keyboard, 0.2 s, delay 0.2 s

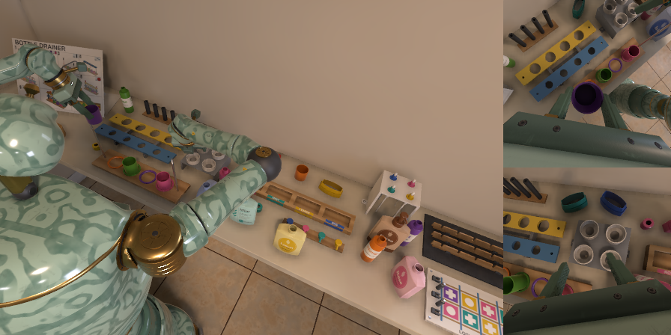R -160 750 762, 1 87 50, 100 0 -2, 70. L -518 644 812, 39 91 9, 22 1 -98, 51. Base. Camera 902, 6 74 67, 100 -8 0

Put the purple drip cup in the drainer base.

R> d57 f8 w1 i1 e1 L> d52 f5 s27 e2 x4
